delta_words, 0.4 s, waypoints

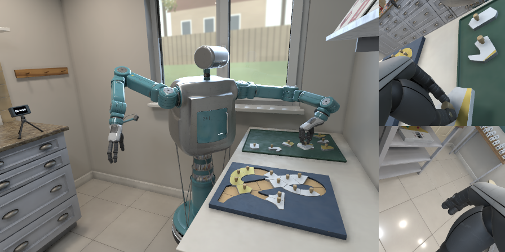R -348 405 954, -2 100 5, -6 5 -100, 96, tips 15 -12 123, 21 106 124, 4 106 125. L 601 444 1110, 1 100 1, 98 -1 19, 1, tips 15 -35 124, 16 -60 125, 7 -44 65. Base. Camera 527, -1 28 96, 100 4 0

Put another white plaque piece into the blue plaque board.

L left 68 near 41 ccw 25 close 1t501495499i500504498m500500500 B500500500
